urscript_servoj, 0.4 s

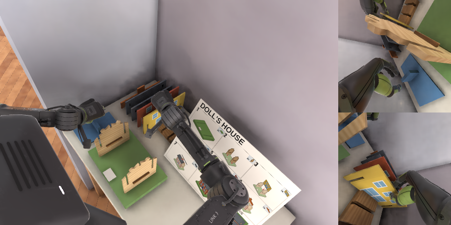R joints 60 23 -72 83 33 -41 -1, 626 -19 880, 52 -9 -85, 48 86 20, 2, tips 15 38 124, 24 55 125, 6 57 125, -10 40 65, -21 39 58. L joints 57 55 -82 120 18 -70 36, 477 231 852, 25 44 -86, -86 51 1, 27, tips 15 -26 125, 24 -67 125, 6 -68 125, -10 -41 66, -22 -39 60. Torso joints 423. Base. Camera 7 -214 1744, 56 16 -81, 36 -93 7
servoj([1.0395, 0.4099, -1.2488, 1.4535, 0.5754, -0.7199, -0.0089]) # right
rq_move(249) # right
set_thumb([0.015, 0.038, 0.124]) # right
set_index([0.024, 0.055, 0.125]) # right
set_middle([0.006, 0.057, 0.125]) # right
set_ring([-0.010, 0.040, 0.065]) # right
set_little([-0.021, 0.039, 0.058]) # right
servoj([0.9926, 0.9569, -1.4305, 2.1021, 0.3183, -1.2263, 0.6247]) # left
rq_move(184) # left
set_thumb([0.015, -0.026, 0.125]) # left
set_index([0.024, -0.067, 0.125]) # left
set_middle([0.006, -0.068, 0.125]) # left
set_ring([-0.010, -0.041, 0.066]) # left
set_little([-0.022, -0.039, 0.060]) # left
set_torso([0.423])
set_base([0.000, 0.000, 0.0000])

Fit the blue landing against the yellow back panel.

servoj([1.1669, 0.3447, -1.2946, 1.4086, 0.7095, -0.9230, -0.0917]) # right
rq_move(254) # right
set_thumb([0.016, 0.050, 0.120]) # right
set_index([0.022, 0.049, 0.123]) # right
set_middle([0.006, 0.052, 0.122]) # right
set_ring([-0.010, 0.040, 0.060]) # right
set_little([-0.021, 0.040, 0.054]) # right
servoj([0.9926, 0.9571, -1.4305, 2.1033, 0.3178, -1.2272, 0.6252]) # left
set_little([-0.021, -0.039, 0.059]) # left
